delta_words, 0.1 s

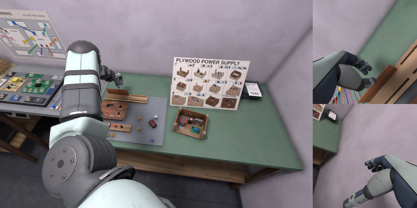R 521 215 -184, 0 100 0, 69 0 73, 81, tips 13 -10 103, 18 89 104, 3 90 105, -11 90 102. L -227 645 651, 0 100 0, -22 0 -98, 15, tips 13 -26 105, 20 -54 106, 6 -54 105, -8 -34 55. Base. Head 43 52. Camera 765, 0 79 61, 100 0 0

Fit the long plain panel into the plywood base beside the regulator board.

R right 0 tipaway 0 L left 25 up 1 away 13 ccw 5 tipleft 1 open 1t500500500i500500500r500500500 B500500500
